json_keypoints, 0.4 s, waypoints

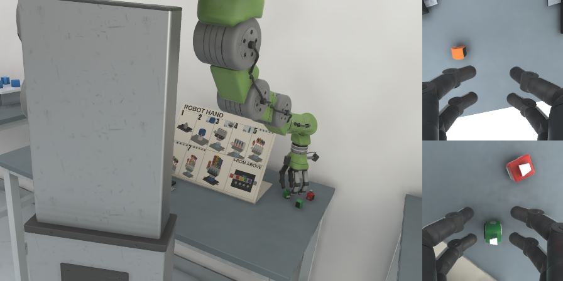R 553 -468 797, -1 0 -100, -88 -47 1, 42, tips 19 -29 146, 18 29 147, -18 29 147, -18 -29 146. L 513 281 868, 0 0 -100, -61 -80 0, 39, tips 18 27 146, 18 -27 146, -18 -27 146, -18 27 146. Base. Camera -749 -250 1442, 93 7 -35, 11 -99 9
{"right": {"points": [554.5, -468.4, 917.3, 580.5, -453.6, 797.0, 525.5, -482.7, 797.6], "thumb": [18.8, -29.0, 146.5], "index": [18.4, 29.2, 146.6], "middle": [-18.4, 28.6, 146.5], "ring": [-18.4, -28.6, 146.2]}, "left": {"points": [513.8, 281.5, 988.3, 495.7, 258.1, 868.4, 531.3, 304.8, 868.3], "thumb": [18.4, 27.4, 146.4], "index": [18.4, -27.3, 146.3], "middle": [-18.4, -26.7, 146.4], "ring": [-18.4, 26.6, 146.1]}, "base": [0.0, 0.0, 0.000]}

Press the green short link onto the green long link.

{"right": {"points": [552.9, -468.3, 906.2, 580.5, -453.6, 786.3, 525.9, -482.5, 786.0], "thumb": [18.8, -28.8, 146.4], "index": [18.4, 29.1, 146.6], "middle": [-18.4, 28.9, 146.6], "ring": [-18.4, -28.8, 146.3]}, "left": {"points": [513.9, 281.7, 988.3, 495.6, 258.0, 868.5, 531.3, 304.8, 868.2], "index": [18.4, -27.4, 146.2], "middle": [-18.4, -26.8, 146.3], "ring": [-18.4, 26.7, 146.0]}, "base": [-0.1, -0.5, 0.001]}
